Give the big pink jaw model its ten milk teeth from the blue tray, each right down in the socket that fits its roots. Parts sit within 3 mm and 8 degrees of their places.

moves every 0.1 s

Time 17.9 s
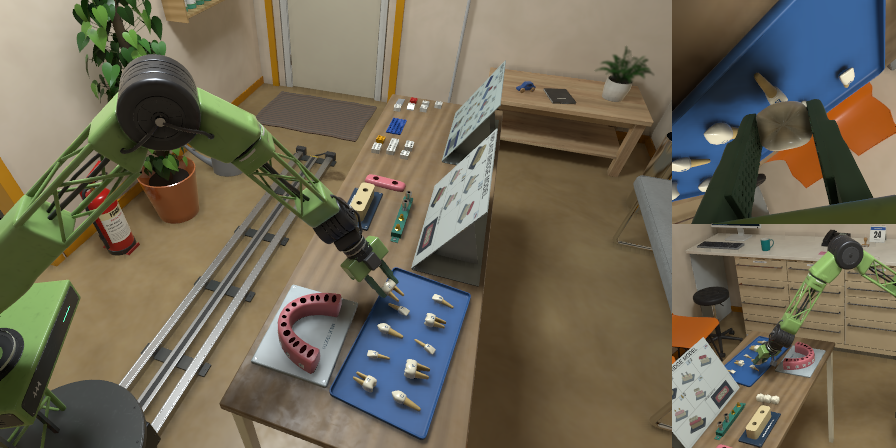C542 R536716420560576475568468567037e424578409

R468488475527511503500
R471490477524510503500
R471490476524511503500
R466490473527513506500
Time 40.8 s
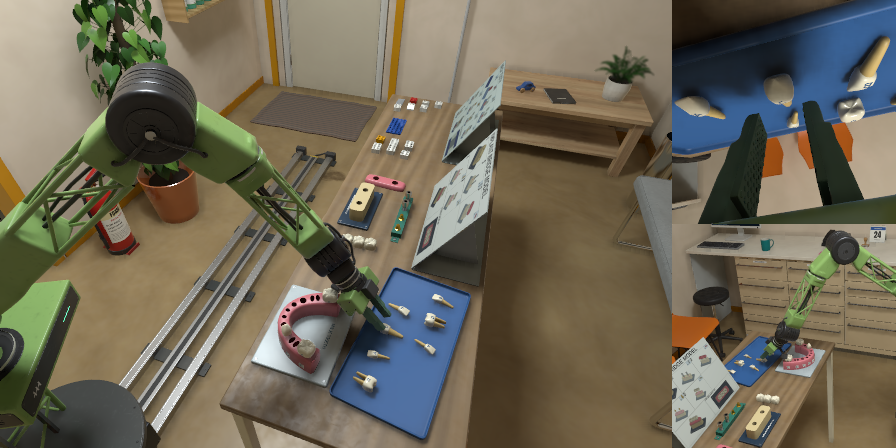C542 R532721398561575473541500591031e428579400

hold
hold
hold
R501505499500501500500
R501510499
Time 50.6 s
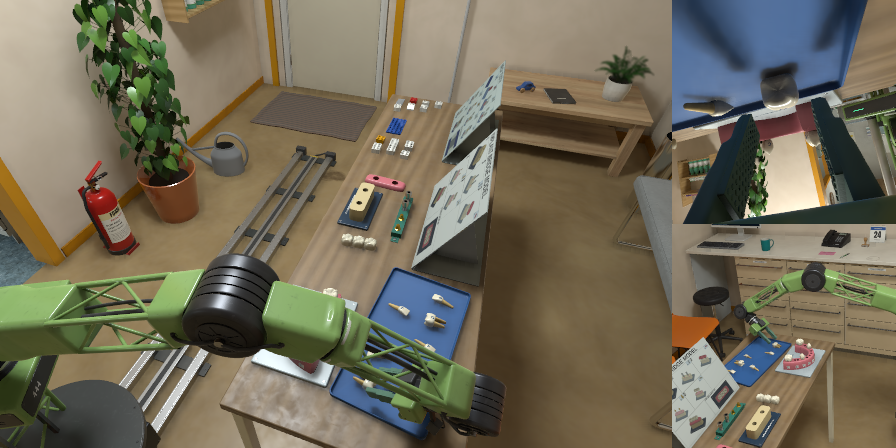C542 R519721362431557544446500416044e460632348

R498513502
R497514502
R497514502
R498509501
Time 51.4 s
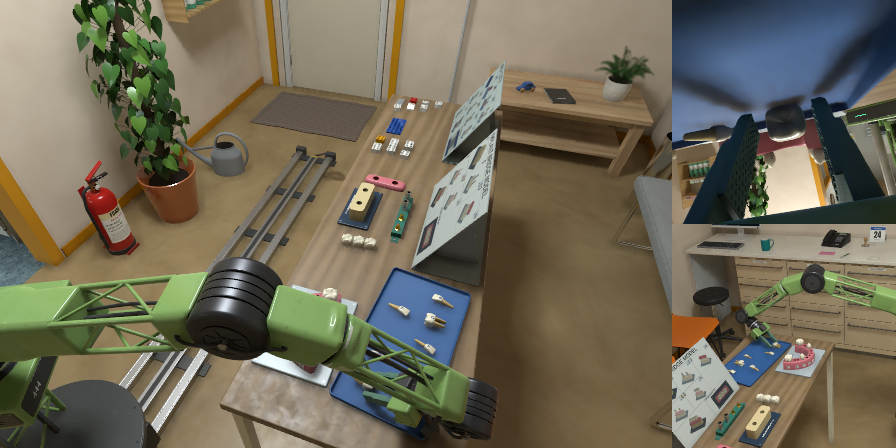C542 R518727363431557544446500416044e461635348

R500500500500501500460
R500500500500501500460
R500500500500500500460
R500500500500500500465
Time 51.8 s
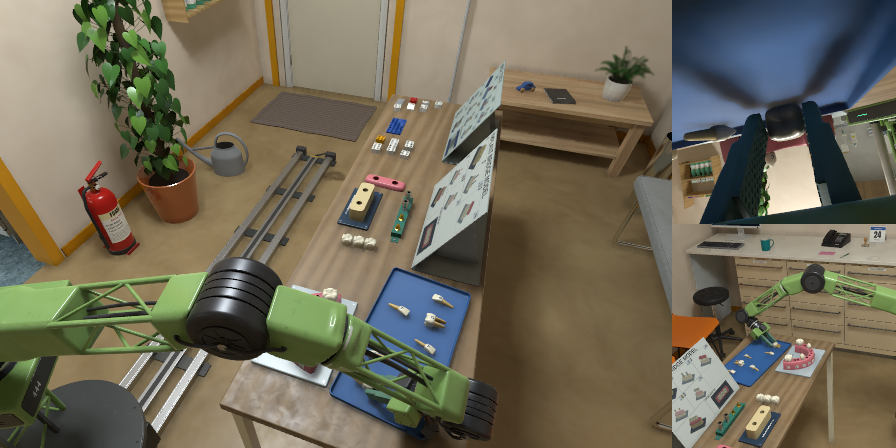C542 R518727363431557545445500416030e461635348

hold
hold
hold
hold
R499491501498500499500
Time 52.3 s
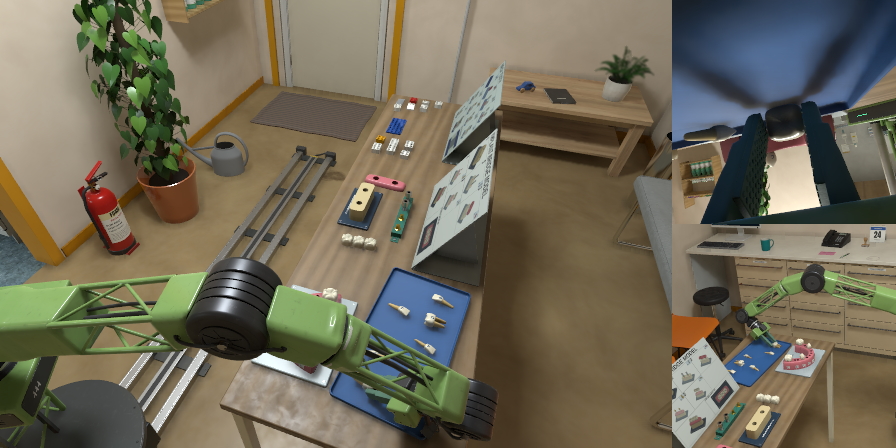C542 R518727363431557545445500416029e461634348

R498482503495500499500
R493478509486502500500
R488483515477503502500
R484484520471504501500
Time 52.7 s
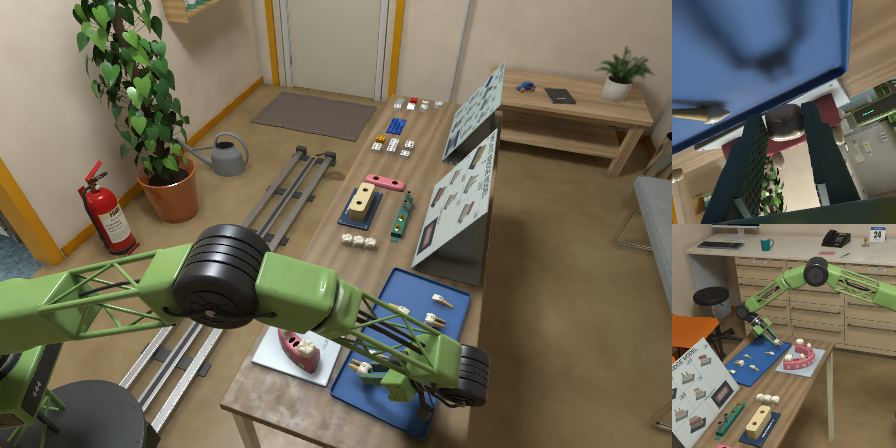C542 R514719368432566532443479421029e457623354

R483485521468505499500
R483486522468505497500
R483487522469505495500
R484488521470505493500
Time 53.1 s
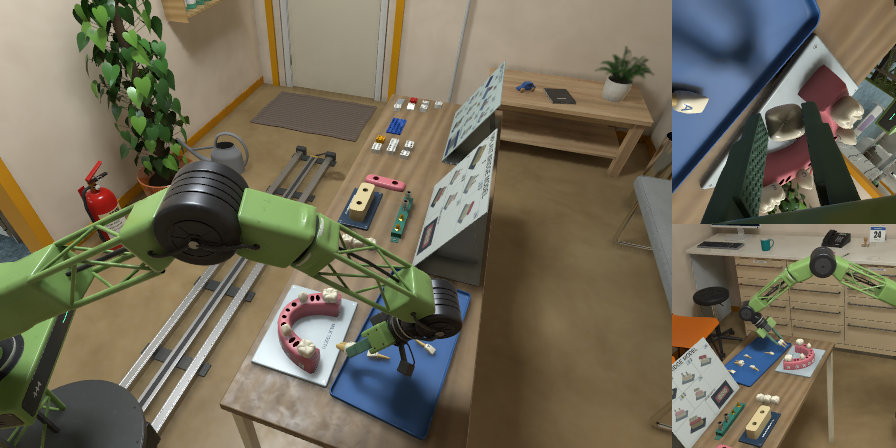C542 R507714377438578504435450443029e449605370

R484487521471505490500
R485487522473504488500
R485487523475504487500
R486488523477503485500
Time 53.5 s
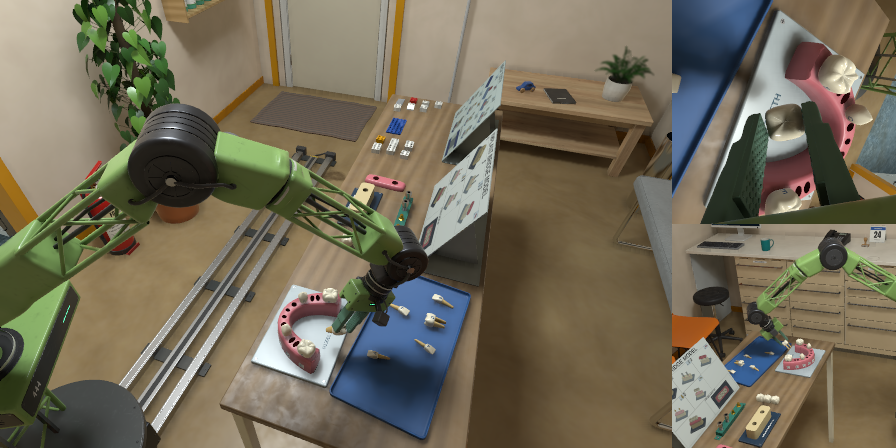C542 R500708386452584476422446468029e439590386

R486489524479503483500
R485488525481503481500
R485489526483502480500
R485490528485501478500
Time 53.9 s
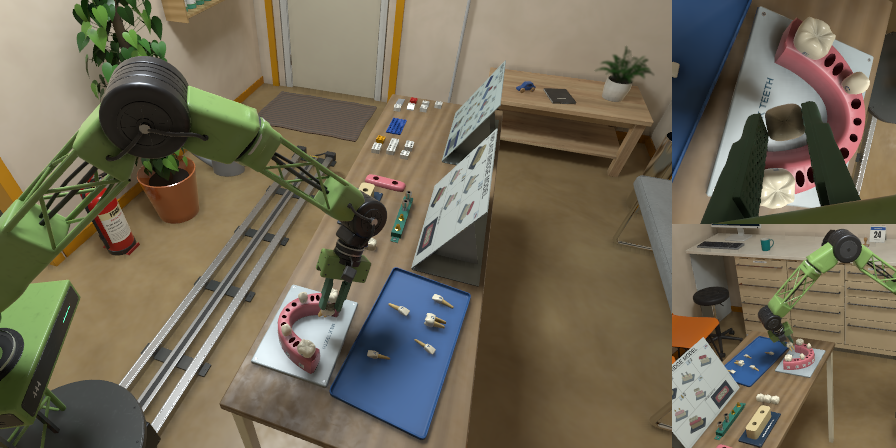C542 R494704397475585454408464484029e426577401

R486491529488501477500
R486493530492501477500
R486498529494500479500
R488504524497500483500
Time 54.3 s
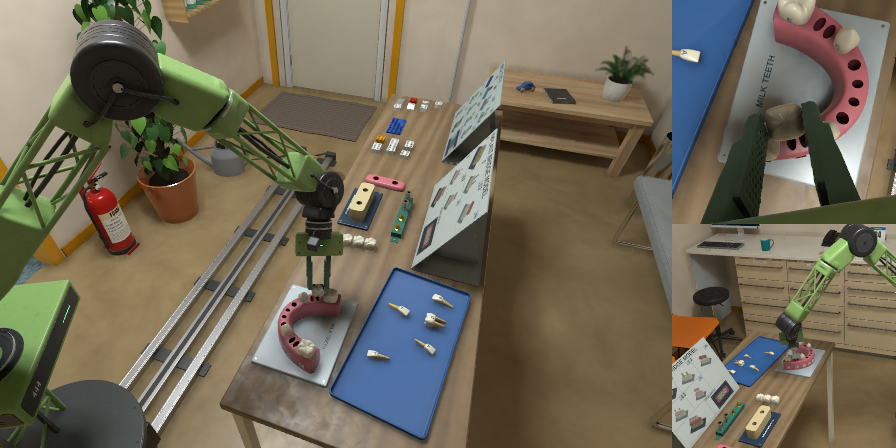C542 R488702409502583444401493487029e413567413

R491509518499500489500
R495508509500500495500
hold
hold
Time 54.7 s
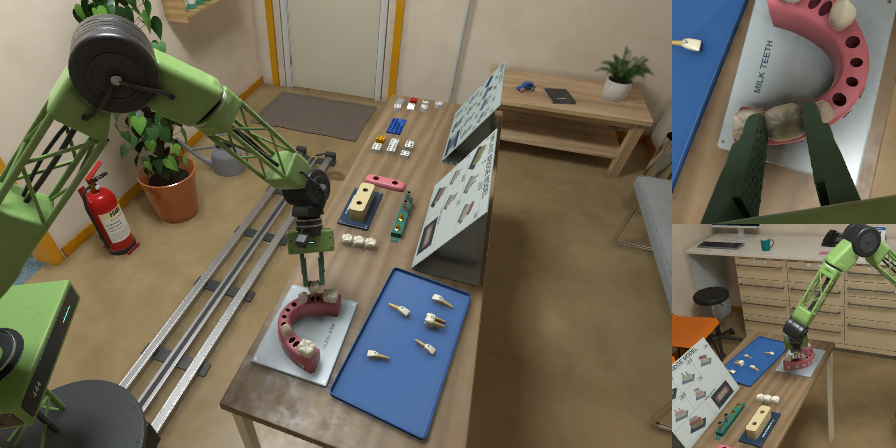C542 R486704413508582444401501487029e410566417

hold
R500503500499500500500
R501506500499501499500
R501508500
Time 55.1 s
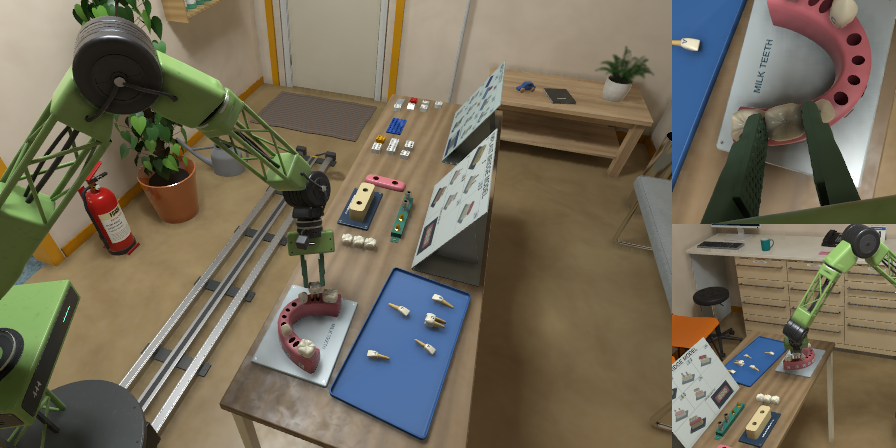C542 R486706413508582443401501487029e410567418

R500508500500500500500
R500508500
R500508500
R500506500
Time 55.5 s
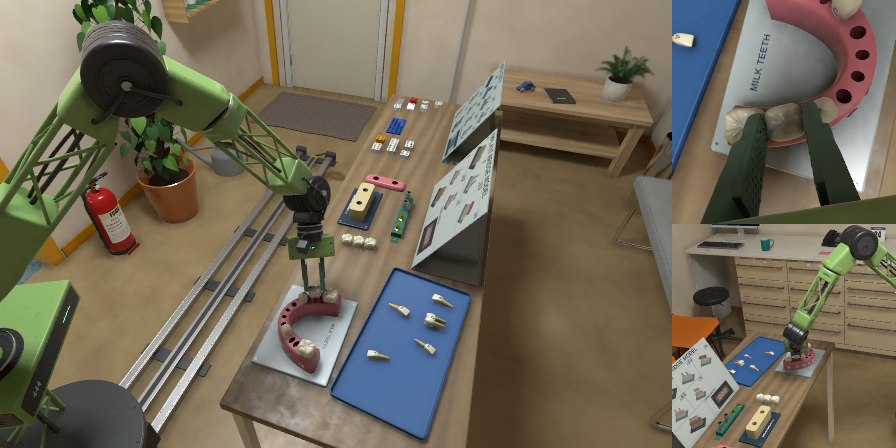C542 R486709412508582443401501487029e412569418

R500504500
hold
R500501500
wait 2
R500500500500500500510
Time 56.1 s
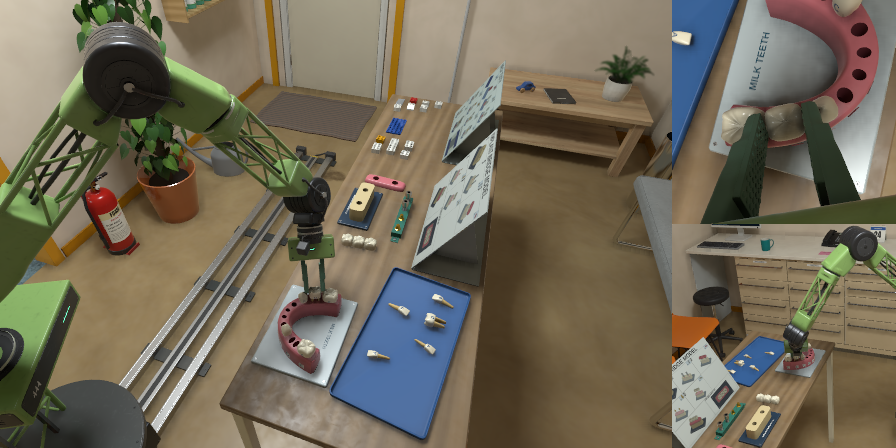C542 R486710412508582443401501487029e413570419

R500500500500500500505
hold
hold
R501499500
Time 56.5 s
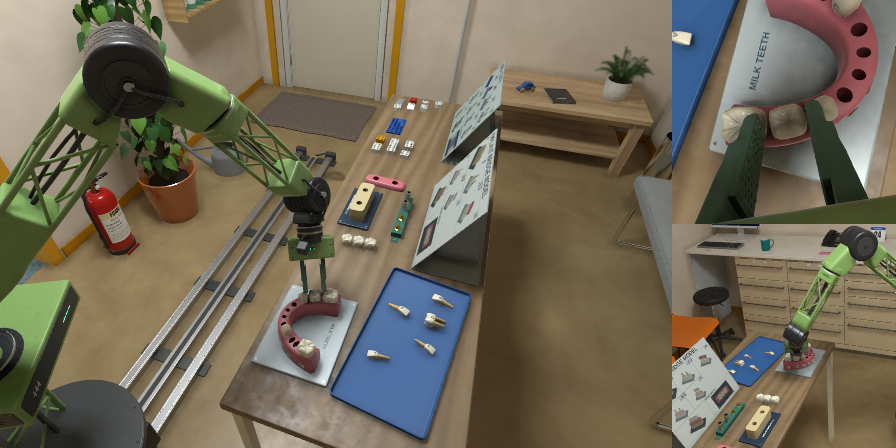C542 R486710413508582443401501487034e413570419

R503491499
R506484497501500501500
R515485492502501505500
R525493487503501510500
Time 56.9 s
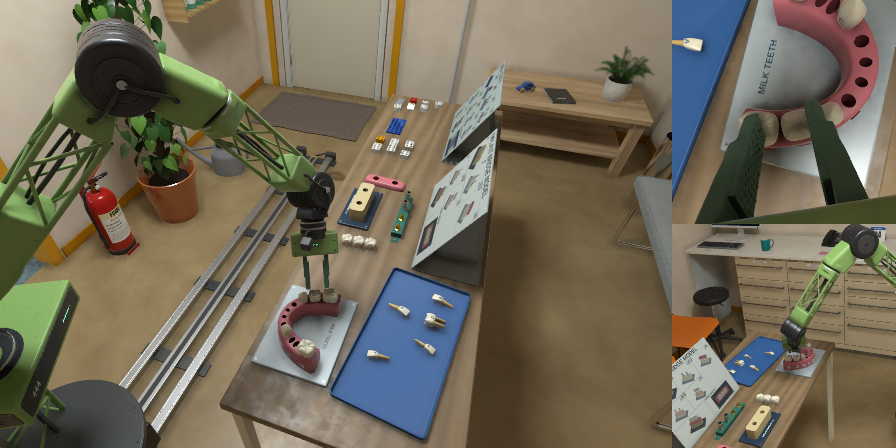C542 R489705411506583444401498488034e413569416

R531501484505501513500
R532505484507500515500
R534508484509499516500
R534510484510498515493
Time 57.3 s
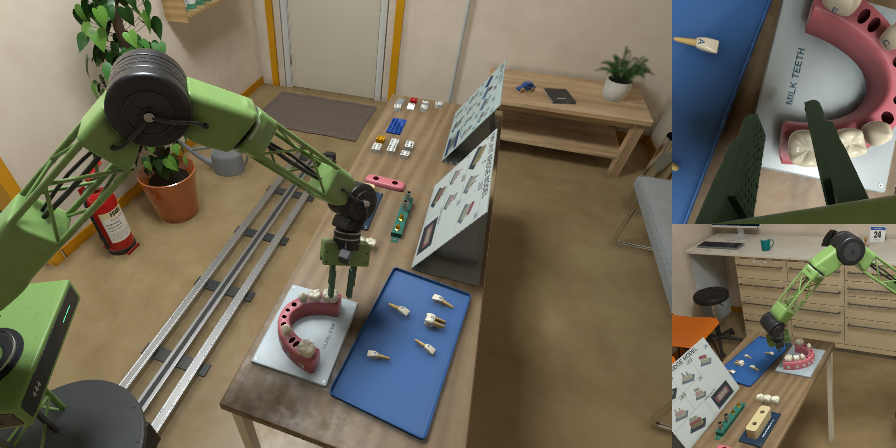C542 R503707405487587452403478487034e425579408

R533510485512497514500
R533511486514496514500
R534512486516495513500
R534512486518495511500
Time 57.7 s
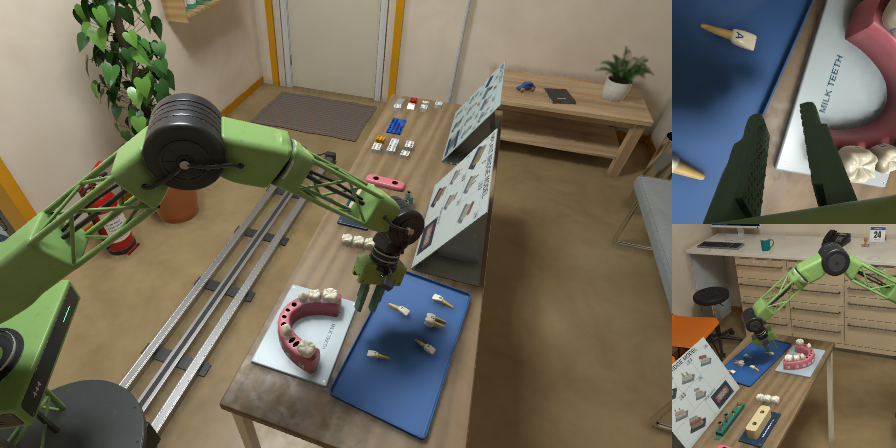C542 R517711399470590469411462475027e439593398

R534512486520494509500
R535513487521492508500
R536513487523491507500
R537514487524490505500
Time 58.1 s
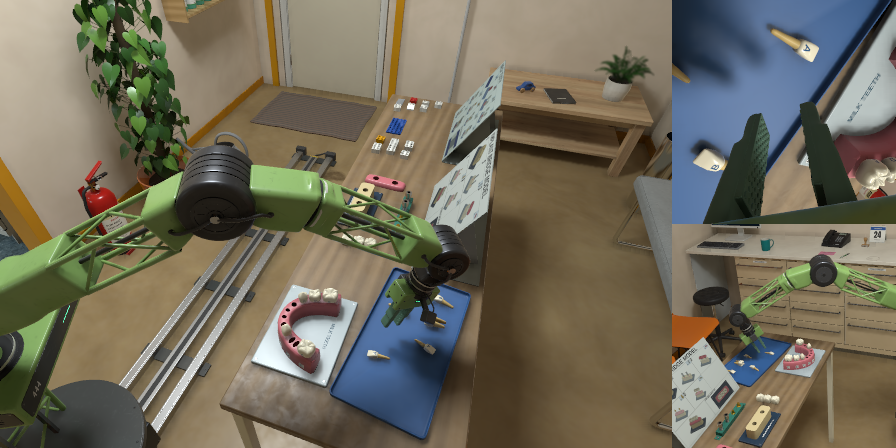C542 R532716394460592493420462454027e452611386

R537513487525489502500
R536513489525488499500
R533513489524488497500
R530511490521488496500
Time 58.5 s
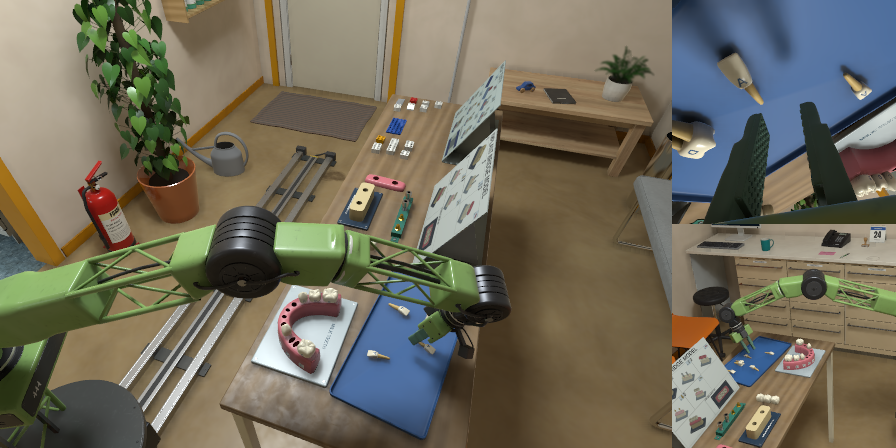C542 R548721388459589519430482430027e462634373

R524508493517491496500
R517507495512493496500
R508503497506496497500
R503501500502499499500
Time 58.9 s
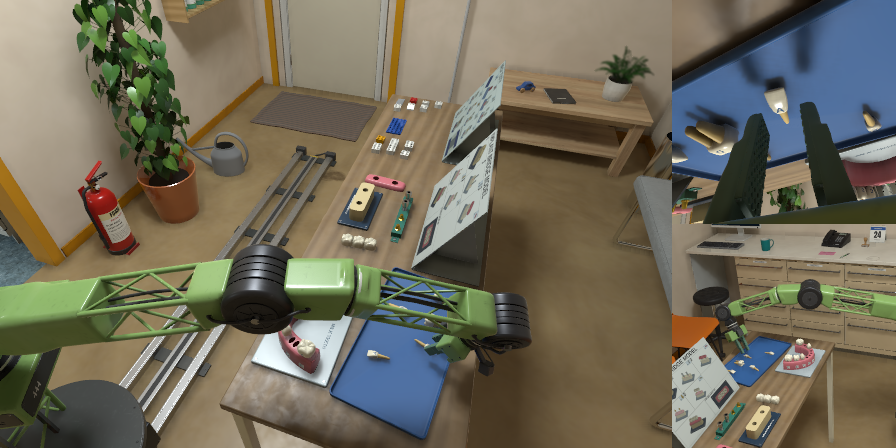C542 R555724386461587530438499421027e466647367

hold
R500501500
hold
R500505501500501500500
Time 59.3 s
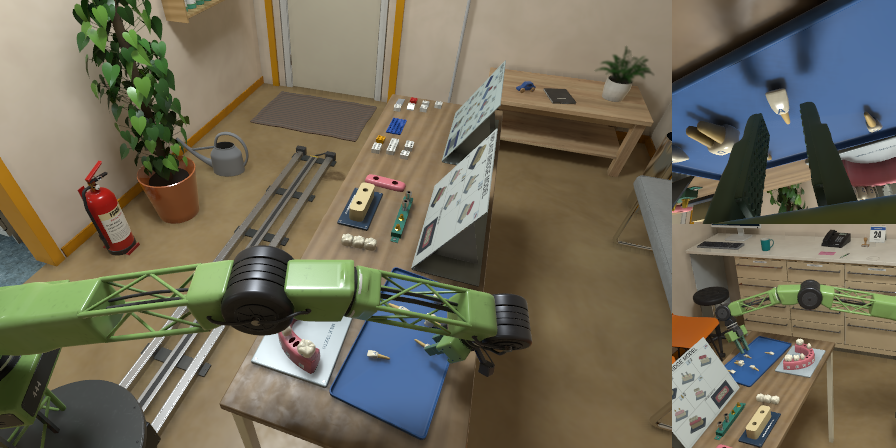C542 R555724386461587531438500421027e467648367

R500510503
R499513503500501500500
R498513502
R498509501
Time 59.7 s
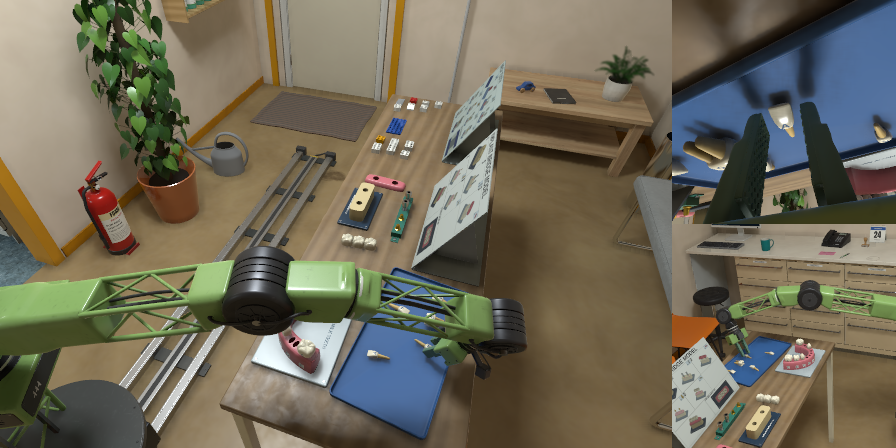C542 R555728387461586531437500422027e467648368

hold
hold
R500500500500500500473
hold
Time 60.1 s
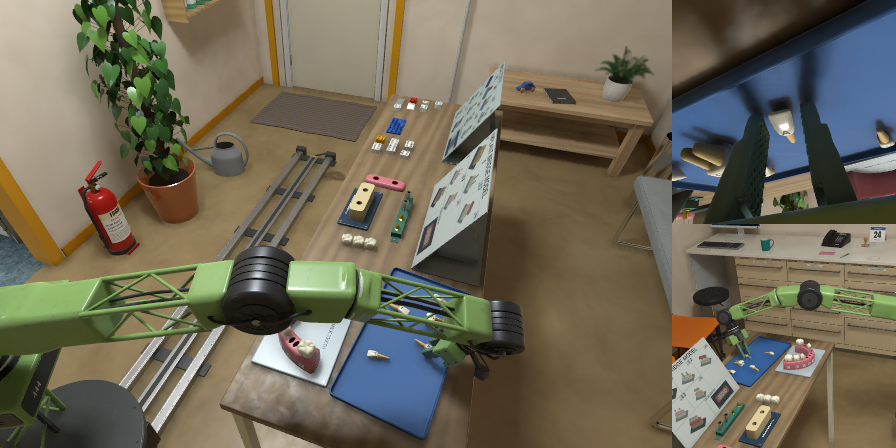C542 R555730387461587531437500422025e467648368

hold
hold
hold
hold
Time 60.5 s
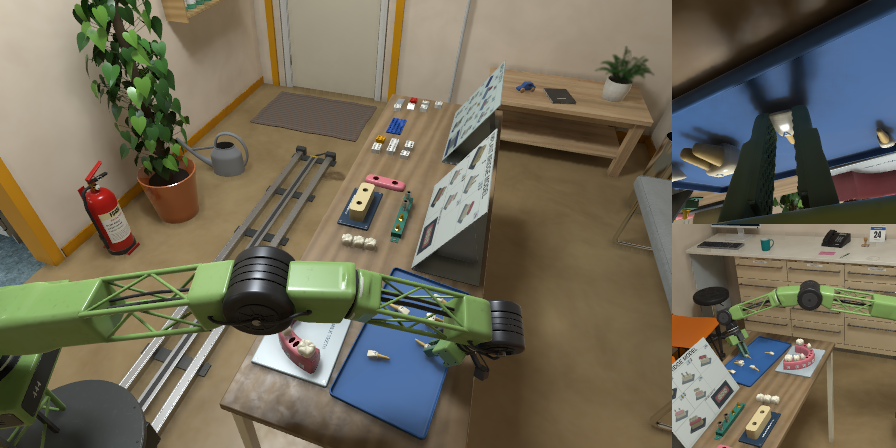C542 R555730387461587531437500422015e467648368

hold
hold
R498491501501498499500
R494481502503494498500
R483477504509484496500
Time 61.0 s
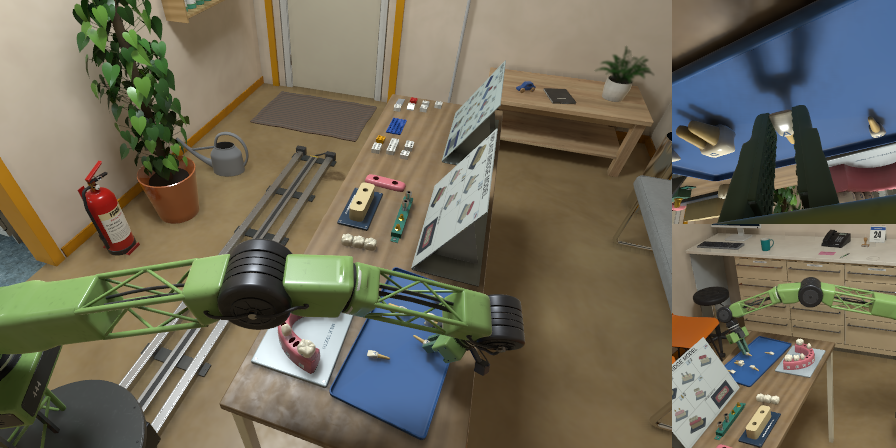C542 R553724388461586532442504418015e466644368

R472483506514474495500
R466486508518468495500
R464486509519467494500
R464488508521467494500
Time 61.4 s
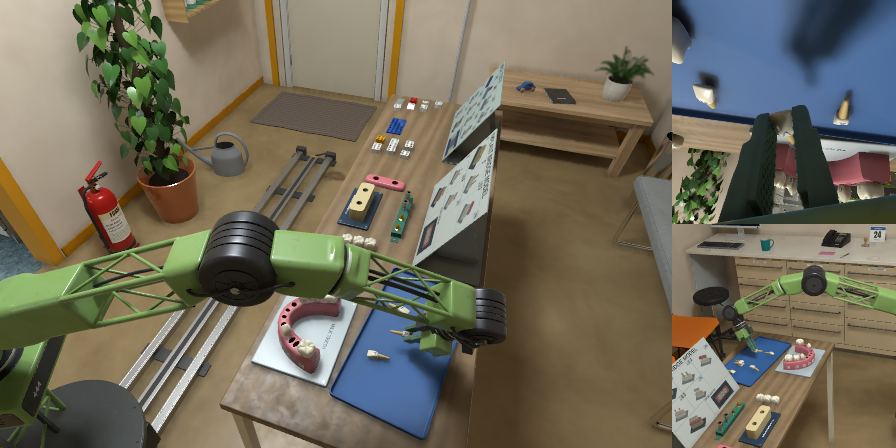C542 R540720390454582534479527406015e460629369

R463487508522468493500
R464490508522468493500
R463489509523469492500
R463490509524469492500
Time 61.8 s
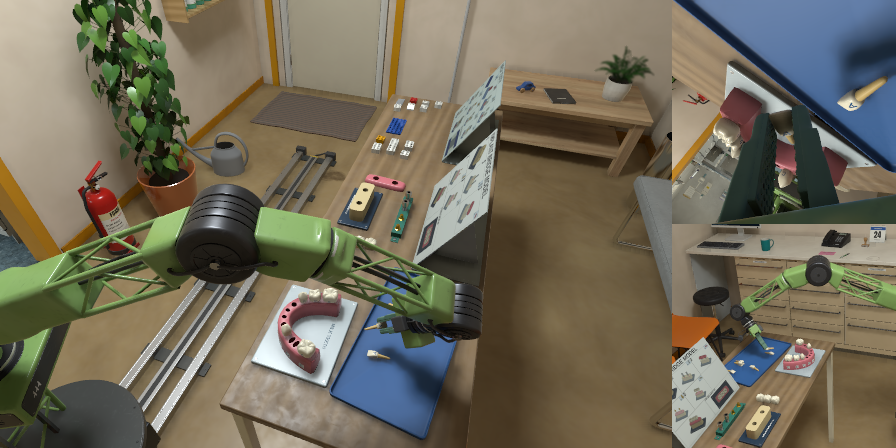C542 R523714394445575537531560426015e455616370

R464490509524470491500
R464491509525471491500
R464490508526472490500
R465492508526472490500
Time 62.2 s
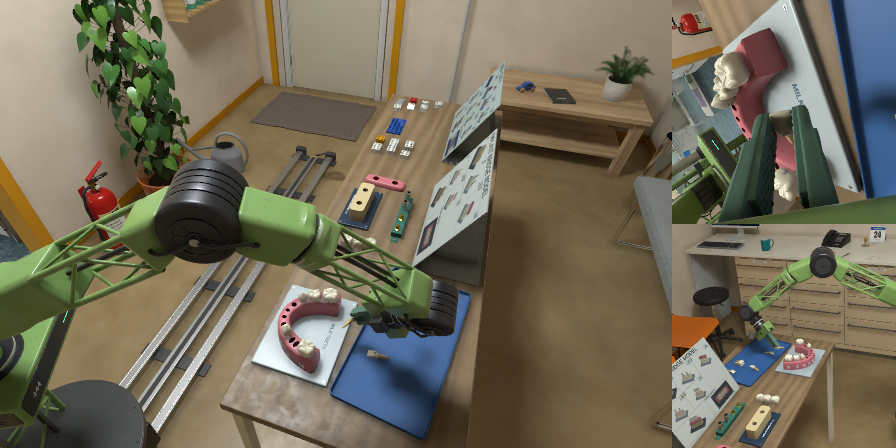C542 R507710398439569539563572472015e449605371

R464491508526473490500
R465492508527473490500
R464492507528474489500
R465493508528475489500
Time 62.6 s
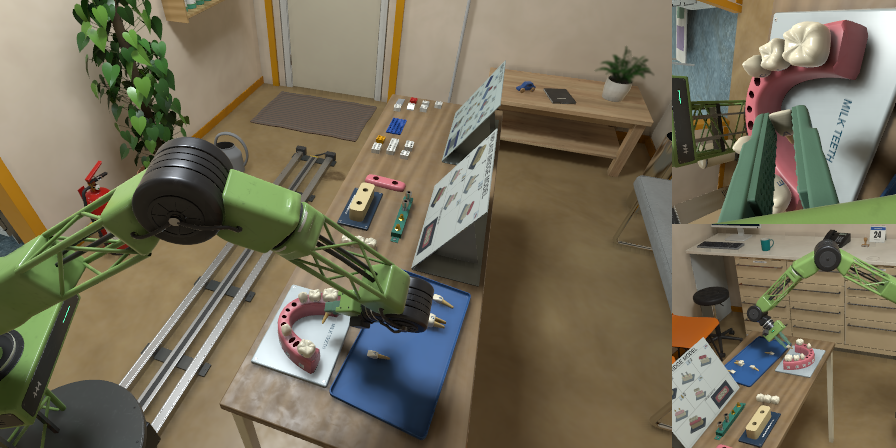C542 R492707401434562541574561527015e444596373

R464493508529476489500
R465494509529476489500
R465494508529477489500
R465495509529477489500
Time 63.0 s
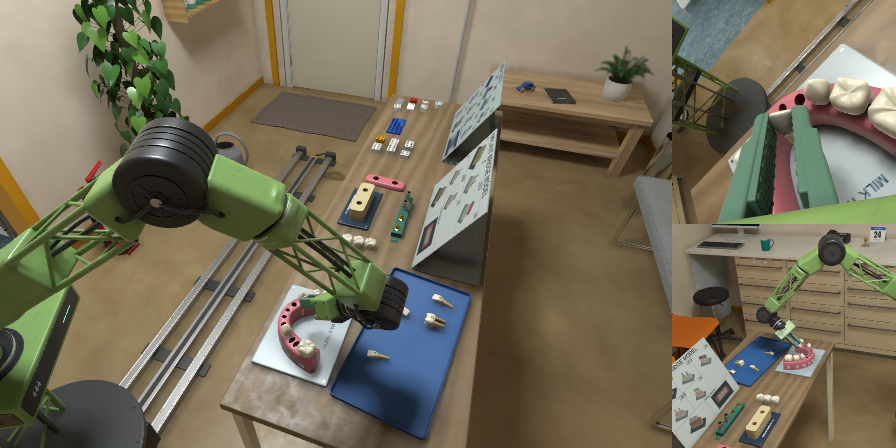C542 R476704405429555543564528571015e439589374

R468498507528480490500
R474501506523485492500
R483504503515490495500
R492502502507495498500
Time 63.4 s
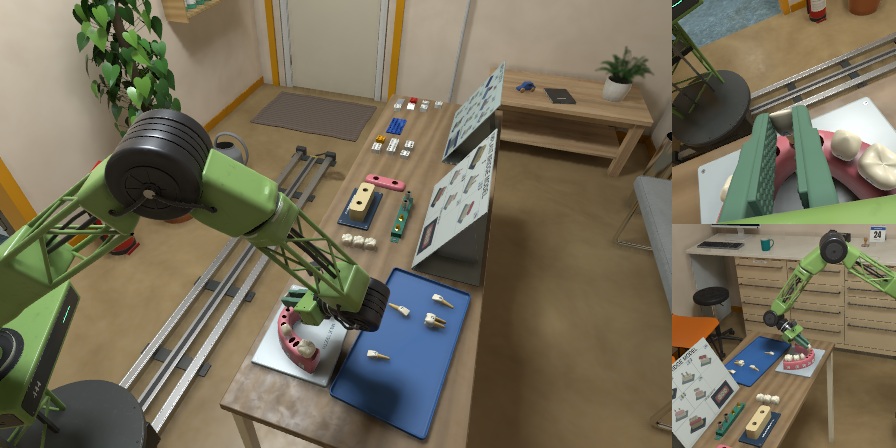C542 R467705407426550544551500586015e437586375

hold
hold
R501503499499500500500
R501507499
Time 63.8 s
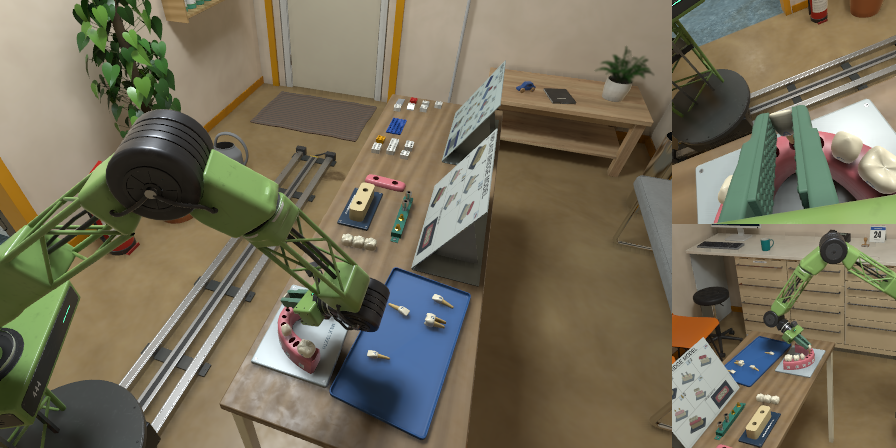C542 R466705407425550543549498587015e437587376

R501511499
R501514499
R501516500499500499500
R500515500
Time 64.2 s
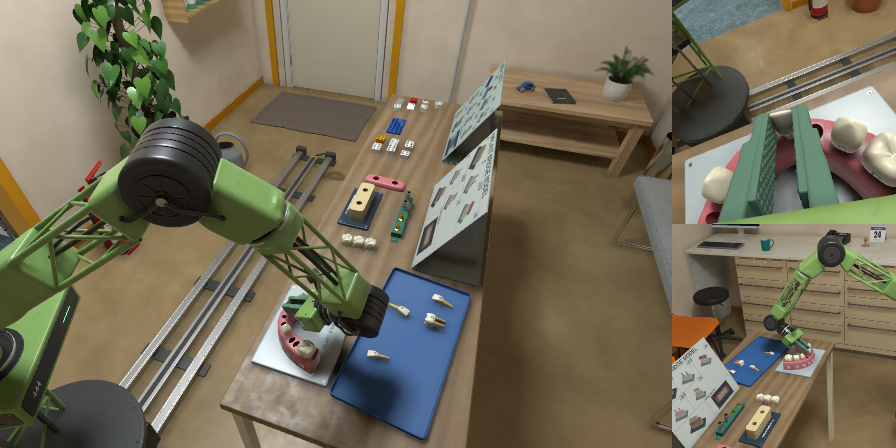C542 R467711407425551543549499587015e440590376

R500510500
R500507500
hold
hold
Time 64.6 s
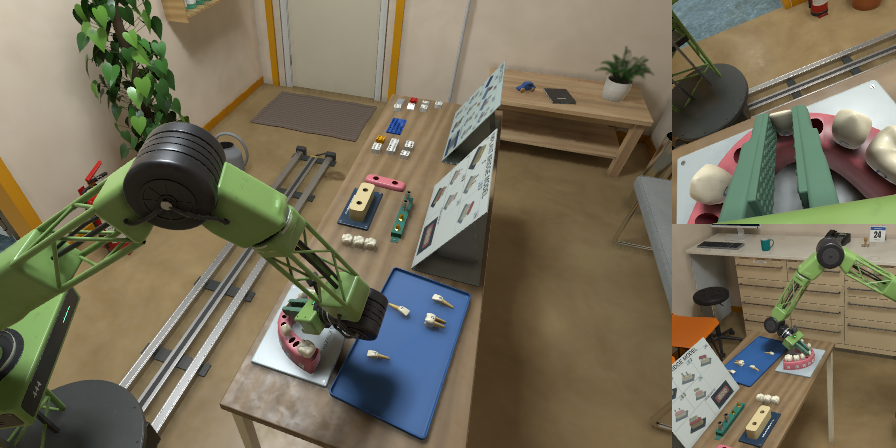C542 R467714407425551543549499587015e441592376

hold
R501500499500500500510
hold
hold
hold
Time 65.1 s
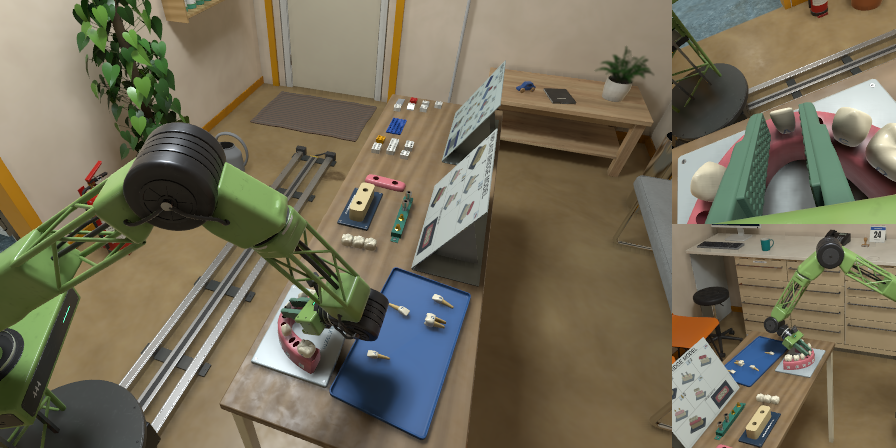C542 R467714407425551543549499587025e441592376

R500494500
R500485500500500498500
R505477501496503498500
R513473501489509501500
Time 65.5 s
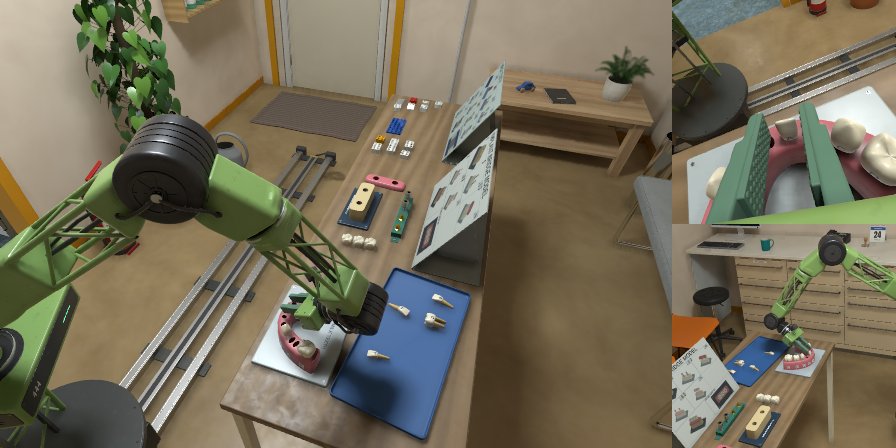C542 R468708407427553543551500586025e438587376

R521478501482514505500
R527487501476519509500
R531497502473522512500
R531501502472523513500
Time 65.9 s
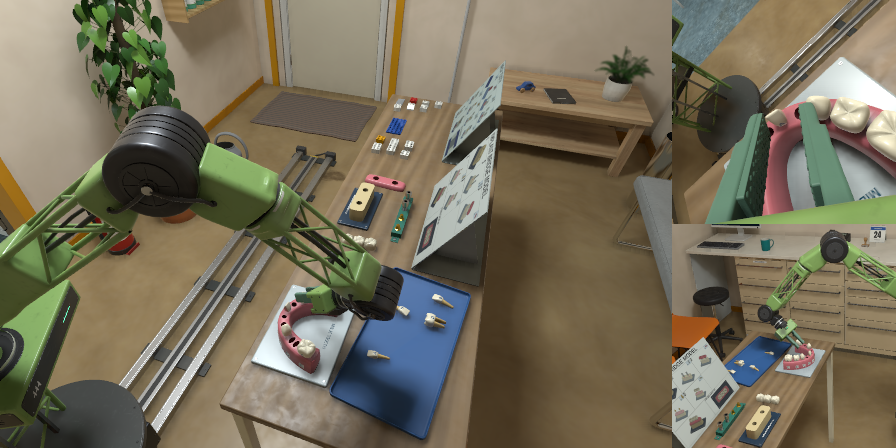C542 R479702407432559542569532565025e437586376

R530504503473523513505
R530505503473524513500
R531507502473525513500
R531507502474525513500
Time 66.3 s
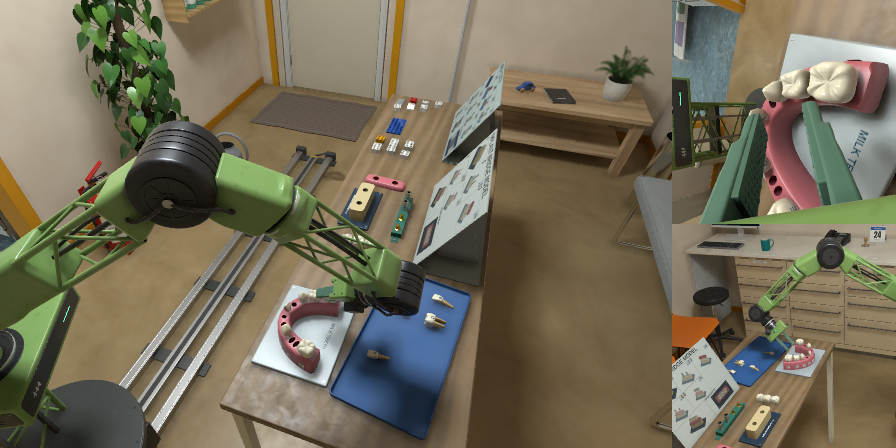C542 R492704408435564541574564519030e442593377

R531509502474525513500
R531509502474525513500
R531509502475526512500
R531510502475527512500
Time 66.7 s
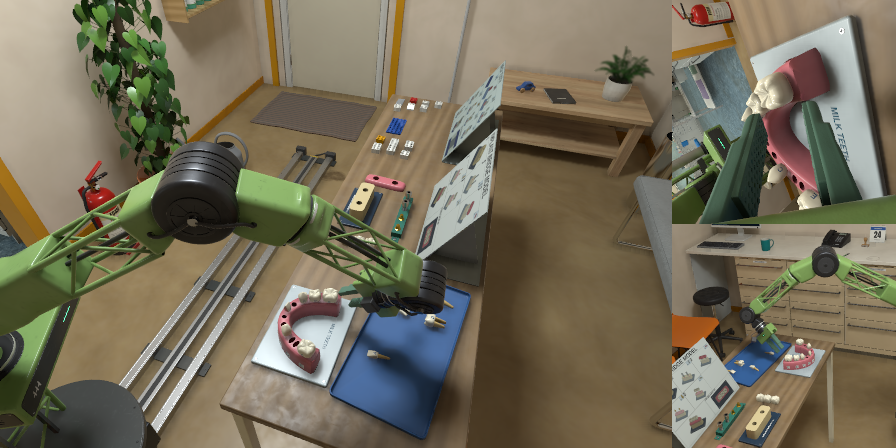C542 R505708409437567539558574467030e448602378

R530510502475527512500
R531511503475527512500
R531511503476528511500
R531511502477528511500
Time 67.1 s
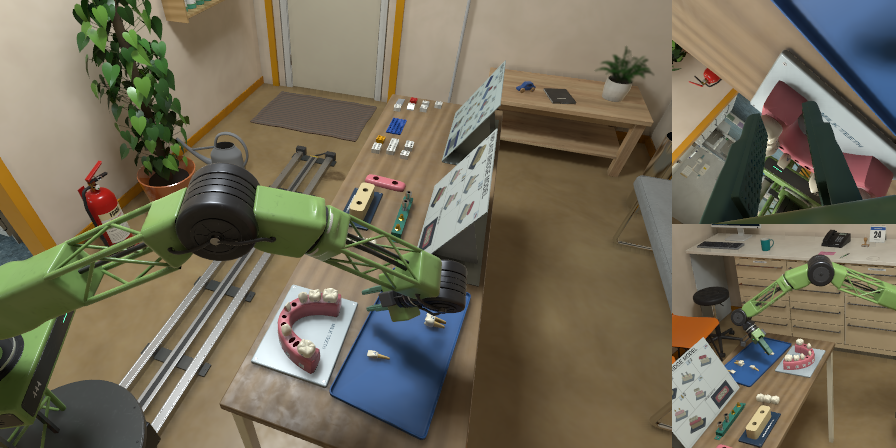C542 R517711410440571538529563428030e453613379

R531511502477529511500
R531512502477529510500
R531512502477529510500
R531512502479530509500
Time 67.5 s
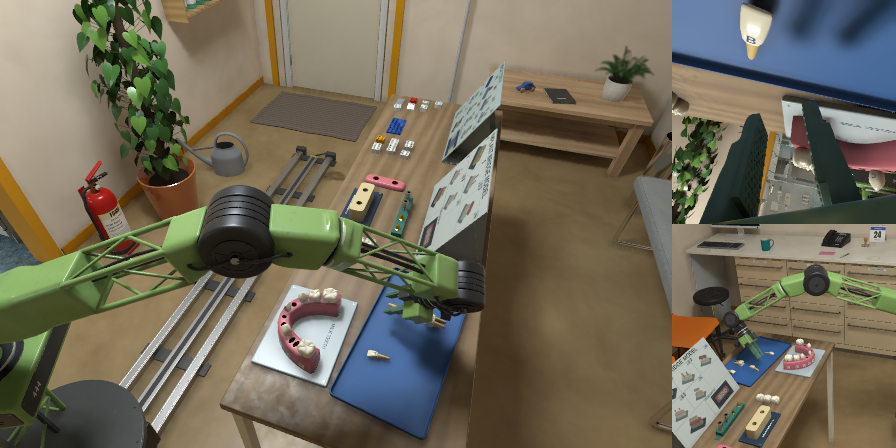C542 R530716411445575537485535408030e459626380

R530514502480530509500
R526510502483526508500
R521510502486521506500
R513505501491513503500
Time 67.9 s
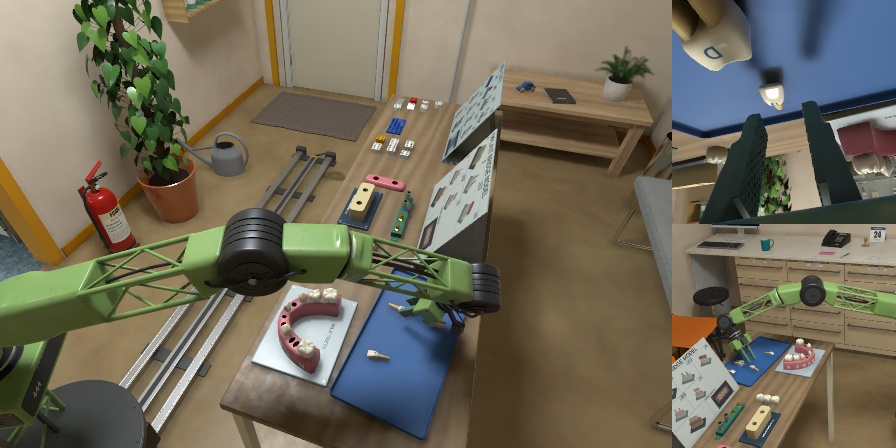C542 R543721412451579536444503417030e463638381

R506501500
R501501500500501500500
hold
R500500500
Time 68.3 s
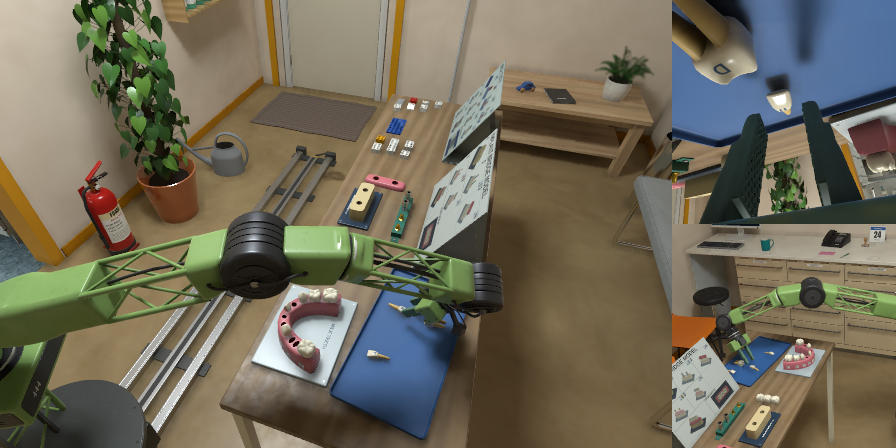C542 R544722412452580536440500420030e464639381

R499503501
R498508503
R497513504
R497516503
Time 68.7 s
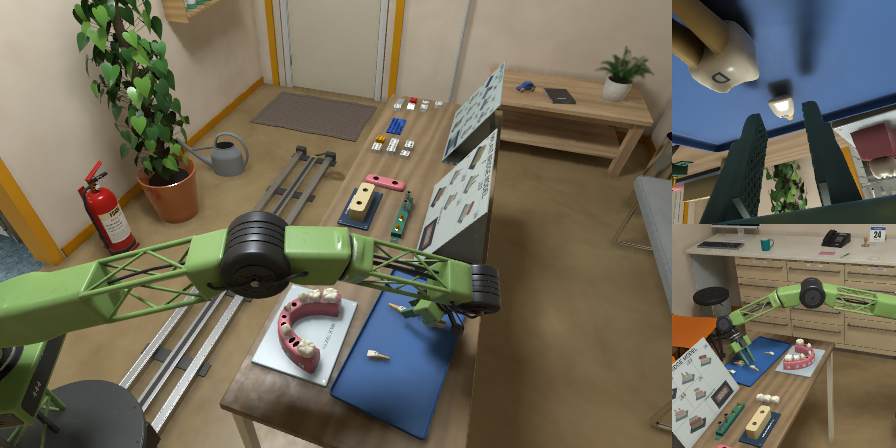C542 R544724413452580536440500420030e464640381

R497513502
R499506501
hold
R500501500500501500470
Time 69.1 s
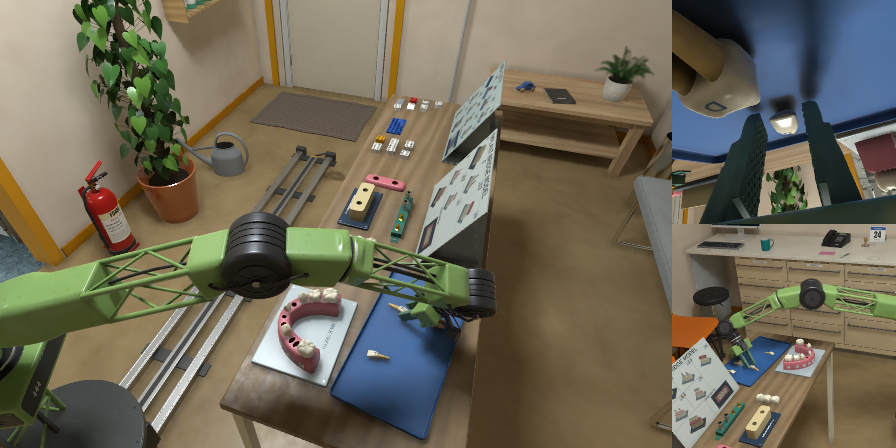C542 R543728414452580536440500420030e464641382

hold
hold
hold
hold
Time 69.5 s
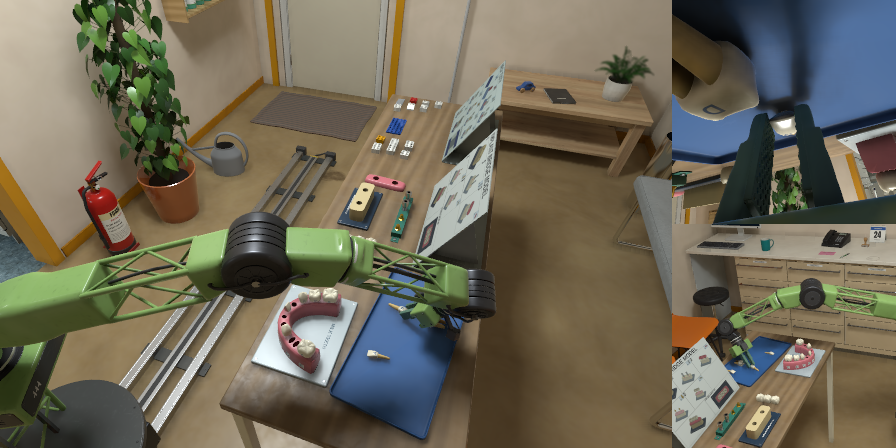C542 R543728414452580537439500421018e464640382

hold
hold
hold
R500489500499500499500
R498478499497500498500
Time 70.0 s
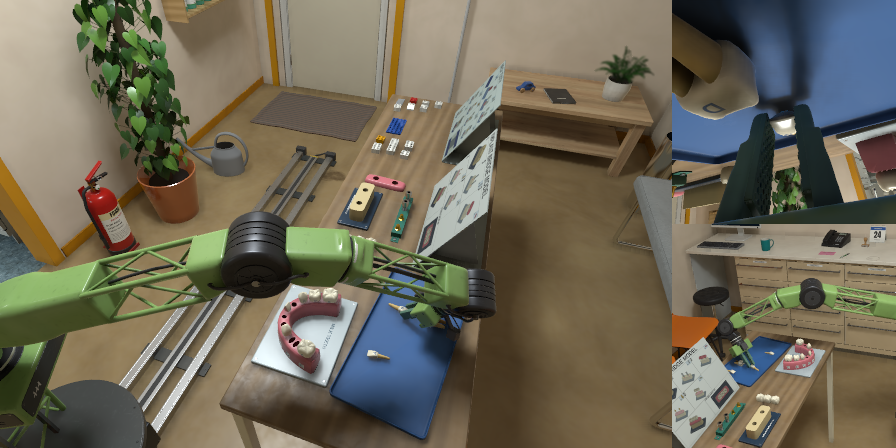C542 R543728414452580537439500421018e464639382

R490470498491502498500
R483470497483505499500
R475471496475507498500
R470473494470507497500
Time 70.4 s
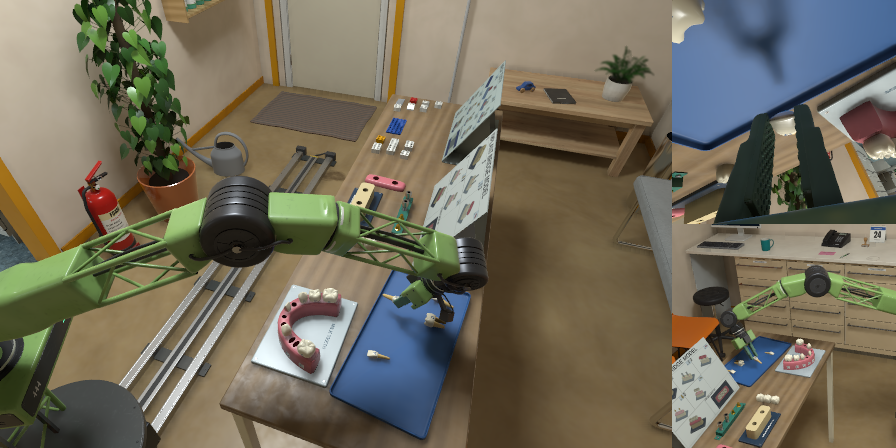C542 R536715412457588521434485426018e456620387

R467476493469507495500
R467479493469506492500
R467480494470505490500
R468481494471503488500
